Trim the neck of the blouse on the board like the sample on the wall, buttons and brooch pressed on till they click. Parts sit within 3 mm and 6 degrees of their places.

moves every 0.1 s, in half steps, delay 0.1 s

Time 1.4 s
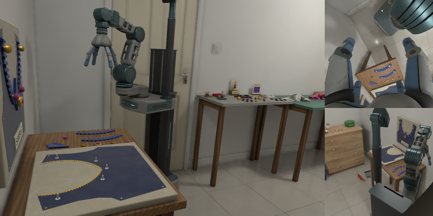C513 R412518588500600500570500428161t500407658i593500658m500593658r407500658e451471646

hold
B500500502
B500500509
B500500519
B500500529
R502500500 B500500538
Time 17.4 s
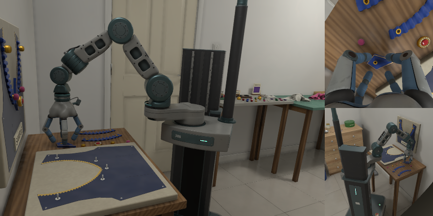C513 R399590483500600500543500410058t500461658i538500657m500538657r461500658e455481492

R513446505500520500500
R516462507500516500500
R513480505500510500500
R507492503
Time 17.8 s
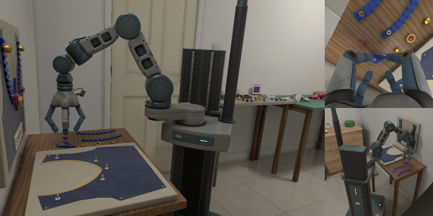C513 R402580485499600500532500405057t500462657i538500657m500538657r462500658e461476493

hold
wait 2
Rr499500500
Rt500492503i513500503m500508503r488500503
Rt500474505i543500503m500526505r458500503
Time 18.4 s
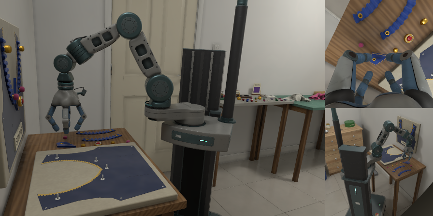C513 R402580485500600500531500405057t500462657i538500657m500538657r461500658e463476493

Rt500460503i563500495m500544503r438500495
Rt500455497i565500484m500547498r435500484
Rt500468495i545500482m500534495r455500482
Ri529500483r476500486
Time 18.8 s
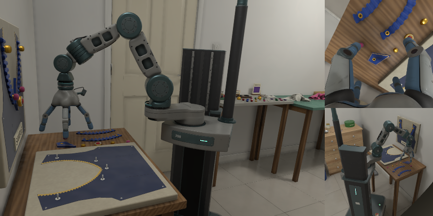C513 R402580485500600500532500405147t500417660i602500653m500582661r398500653e462476493

Ri515500489r487500491
Ri509500493
Rt500506500m500495500r492500494
R491504498t500512500m500488500
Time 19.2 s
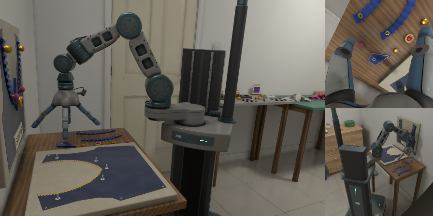C513 R402580485500600500532500405161t500407658i623500639m500593658r380500641e462476493

R485510495t500511500
R480526494t500511499m500489499
R481538496t500511500m500489500
R487536497t500511500m500489500
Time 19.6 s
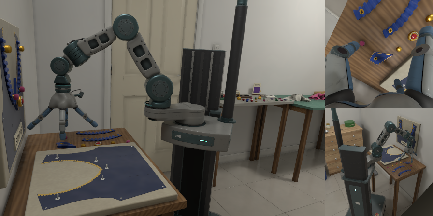C513 R399583484500600500532500405139t500422658i624500639m500579658r376500638e459477493

R496524499t500512500m500488500
R502512500t500511500m500489500
R500506500t500511500m500489500
R500504500t500512500m500489500
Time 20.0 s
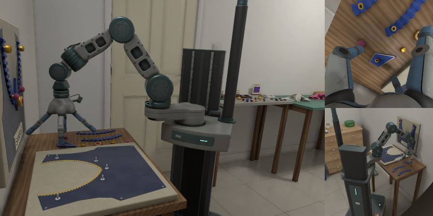C513 R398588484500600500532500405111t500436658i624500639m500566658r376500638e456480492

Rt500512500m500489500
Rt500505500m500489500
Rt500505500m500495500
Rm500495500
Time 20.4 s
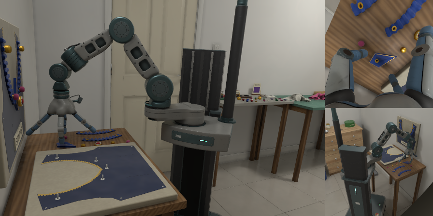C513 R398588484500600500532500405088t500447658i624500639m500554658r376500638e455480492

Rt500505499m500494499r501500501
Rt500514497i497500502m500479496r503500503
Rt500505499i500500499m500493499r501500500
Rt500497501i501500499m500503501
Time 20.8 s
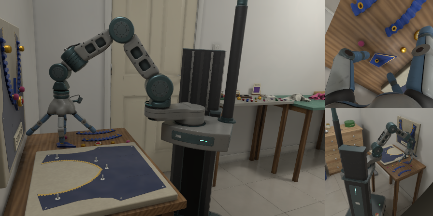C513 R398588484500600500532500405066t500457656i622500640m500542656r377500639e456480492

R500508500500498500500t500502502m500499502
R500520500500492500500t500503501m500497501r499500499
R500528500500490500500m500495500
R500528500t500505500m500495500
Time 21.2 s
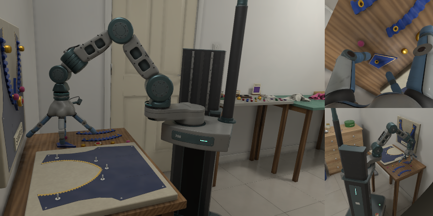C513 R398591484500600500535500406064t500458658i624500638m500541658r377500639e455481492

R500522500t500505500m500495500
R500516500t500505500m500495500
R500510500t500505500m500495500
Rt500505500m500495500
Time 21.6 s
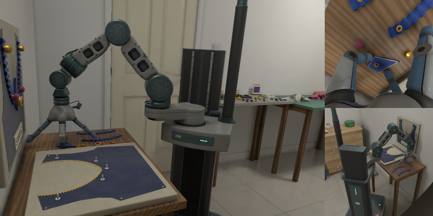C513 R398595484500600500536500407053t500464658i624500638m500536658r376500638e452483492

R500502500t500505500m500495500
Rt500505500m500495500
Rt500501499m500498499
R500504500t500504498i498500502m500493497r501500501
Rt500505498i494500505m500491497r503500503
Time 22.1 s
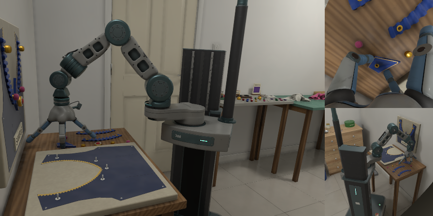C513 R398595484500600500536500407046t500468658i624500638m500532658r376500638e452483492

R500504500i493500506r505500505
Ri493500505m500493498r505500505
Ri493500505m500493498r505500504
Ri493500505
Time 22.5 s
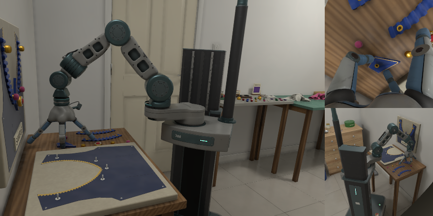C513 R398595484500600500536500407043t500469657i618500643m500531657r381500642e452483492

hold
R500502500i496500503r504500503
R500500500i496500503r505500504
Rm500493498
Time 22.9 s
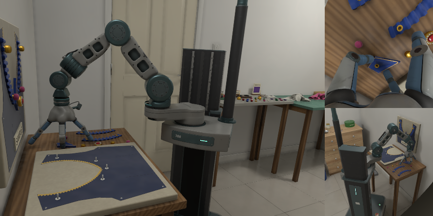C513 R398595484500600500536500407043t500469657i611500648m500531657r384500645e452483492

R500498500i497500502
R500496500r499500499
R500492500i498500501m500493498r498500498
R500482500i498500501
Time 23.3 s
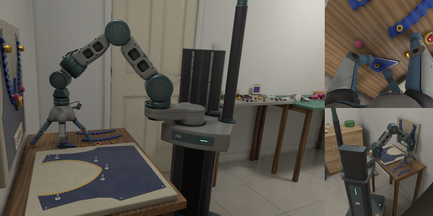C513 R398595484500600500536500407042t500469657i608500650m500530657r388500648e452483492

R502468500r502500501
R504442497500504498500t500505499r506500504
R507422492500512498500
R522424479500534500500r505500503
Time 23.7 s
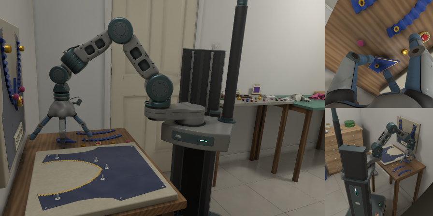C513 R398588483500600500535500406042t500469657i606500651m500530657r389500648e456480492

R540440465500556500500
R551466452502570500500
R556486447502574498500i499500500m500492497r501500501
R558498445500576498500
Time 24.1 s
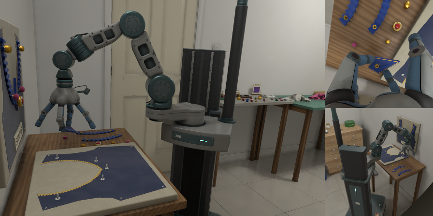C513 R405576477500600500501500400042t500470657i606500651m500530657r394500651e467474489

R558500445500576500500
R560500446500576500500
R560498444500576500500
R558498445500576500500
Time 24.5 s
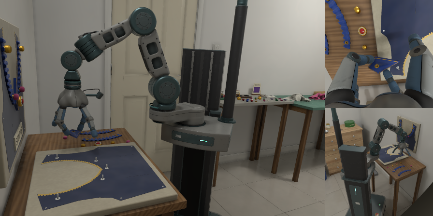C513 R417575466500600500449500414041t500470657i605500651m500530657r394500652e477472482

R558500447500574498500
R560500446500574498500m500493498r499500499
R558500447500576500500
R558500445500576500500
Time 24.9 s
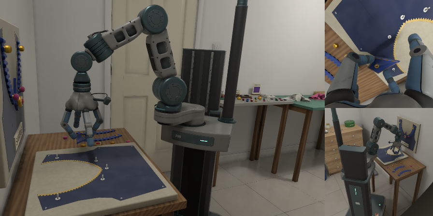C513 R430575454500600500412500453041t500470657i605500651m500530657r394500652e486471476

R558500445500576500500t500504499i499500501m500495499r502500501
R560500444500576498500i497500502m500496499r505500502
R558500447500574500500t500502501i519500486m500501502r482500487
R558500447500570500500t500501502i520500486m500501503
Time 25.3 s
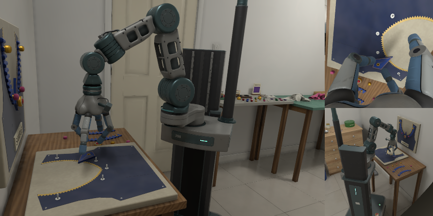C513 R442575443500600500400500506027t500476656i604500652m500522655r395500652e496470470

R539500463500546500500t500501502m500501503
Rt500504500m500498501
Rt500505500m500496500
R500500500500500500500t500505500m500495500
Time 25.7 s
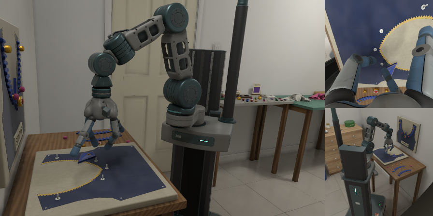C513 R450575435500600500408500539026t500478658i624500638m500522658r377500639e501470467

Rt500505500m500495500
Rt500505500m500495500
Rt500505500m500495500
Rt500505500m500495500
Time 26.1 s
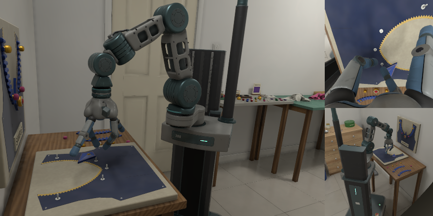C513 R450575435500600500408500539016t500483657i624500638m500518657r376500638e501470467

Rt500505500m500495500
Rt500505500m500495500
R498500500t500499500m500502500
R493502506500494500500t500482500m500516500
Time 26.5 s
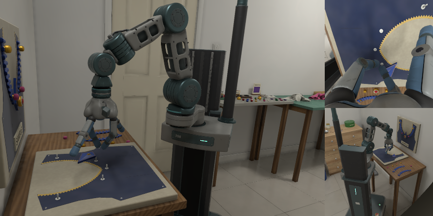C513 R450575435500600500408500539003t500490658i624500638m500511658r376500638e501470467

R486504513500484500500t500470500m500529500
R476506523498468500500t500466500m500535500
R466510532498450498500t500476500
R457512538500440498500
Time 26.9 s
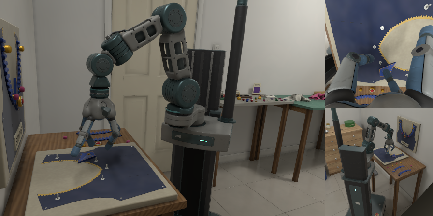C513 R448576438500600500404500528052t500464658i624500638m500535658r376500638e499470468

R453514539500438500500
R455516538500440500500
R459518537500442500500
R471518527500460500500
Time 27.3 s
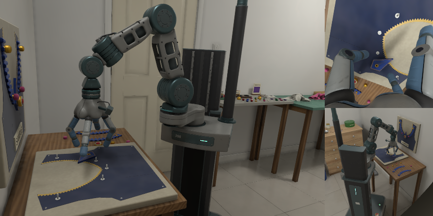C513 R438579446500600500401500485079t500451658i624500638m500549658r376500638e491471471

R486516513500482502500
R496510503
R498506502
R498504502500500500500
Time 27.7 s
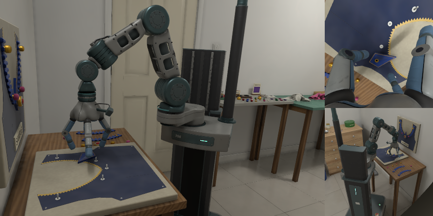C513 R435582449500600500406500467080t500451658i624500638m500550658r376500638e486472472

hold
hold
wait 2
R500504498500498500500t500506500m500495500
R502510498500496500500
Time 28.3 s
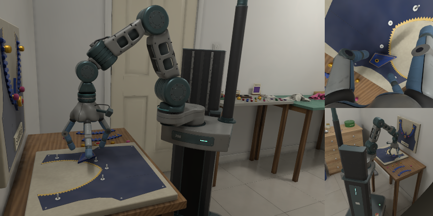C513 R434583449500600500406500466080t500451658i624500638m500550658r376500638e486472472

R502516498t500506500m500495500
R502520500t500506500m500494500
R500524500t500506500m500494500
R500524500t500506500m500494500
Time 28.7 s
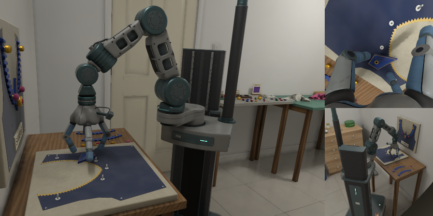C513 R435586449500600500406500465067t500458658i624500638m500544658r376500638e484473471

R500518500t500506500m500494500
R500512500t500506500m500494500
R500506500t500506500m500494500
R500504500t500506500m500494500
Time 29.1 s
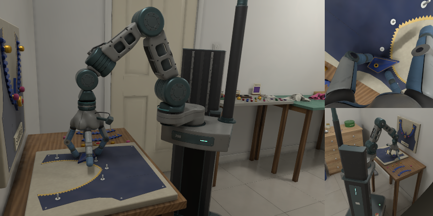C513 R435590449500600500406500465052t500466658i624500638m500537658r376500638e481474470

Rt500501500m500494500
Rt500502499m500497499
R500504500t500505498i499500501m500493497r501500501
Rt500507497i496500504m500492496r504500503
R500504500i494500505m500492497r506500505
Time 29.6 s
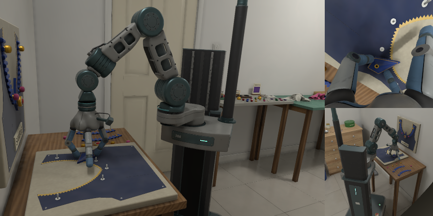C513 R434590449500600500406500465045t500470657i624500638m500533657r376500639e481474470

Ri494500505r506500505
Rt500505499i495500504m500492498r507500505
Ri494500505r507500505
Ri494500505r507500505
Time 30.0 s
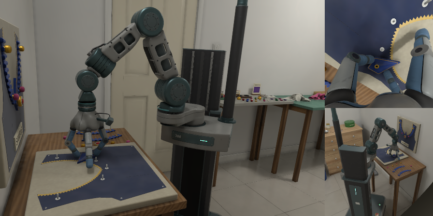C513 R434590449500600500406500465043t500471657i618500643m500532657r383500644e481474470

R500502500
Ri500500499r504500503
R500500500r503500502
Rr503500502
R500498500
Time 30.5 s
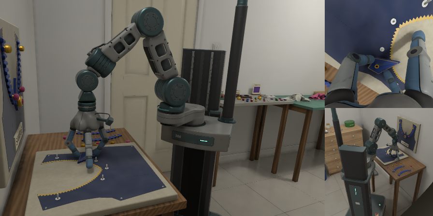C513 R434590449500600500406500465043t500471657i614500647m500532657r390500649e481474470

R500496500r502500501
R500488500r502500501
R500478500i499500500
R504460497500504500500r501500501
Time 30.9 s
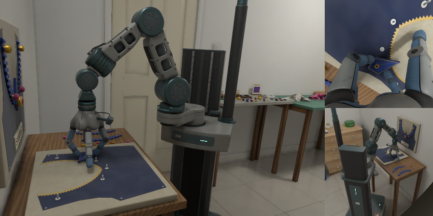C513 R435589449500600500406500465042t500471657i615500646m500532657r393500651e482474470

R511442492500514500500
R523438481500532500500t500505498i494500504
R536454468500554500500i493500505r501500500
R546474458502568500500
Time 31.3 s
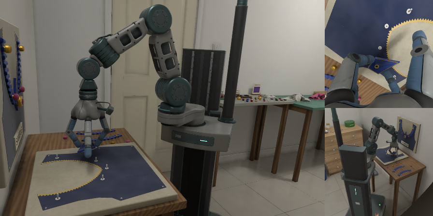C513 R436580448500600500404500472042t500471657i613500647m500532657r394500651e490471472

R551490452502572500500
R553498452500572500500
R555500452500572500500
R546502458500558498500
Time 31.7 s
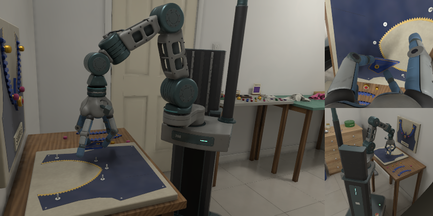C513 R446575439500600500402500519041t500472657i607500651m500532657r395500651e499470468

R529506471500532498500
R514506487498512500500
R507504494
R505502497500500500500
